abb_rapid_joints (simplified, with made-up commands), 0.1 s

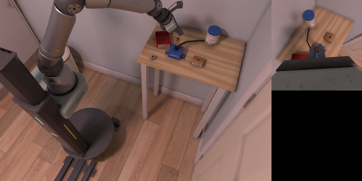R joints 74 26 33 100 -51 23 -132, 455 -498 164, 37 -53 -76, -82 -57 0, 10. Torso joints 456. Base. Camera -360 -642 890, 48 25 -84, 40 -92 -5
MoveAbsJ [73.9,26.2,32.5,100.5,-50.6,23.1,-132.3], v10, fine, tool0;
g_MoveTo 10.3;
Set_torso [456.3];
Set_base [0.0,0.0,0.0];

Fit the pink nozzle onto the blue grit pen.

MoveAbsJ [78.2,25.5,35.4,103.3,-49.4,19.1,-137.7], v200, fine, tool0;
g_MoveTo 0.0;
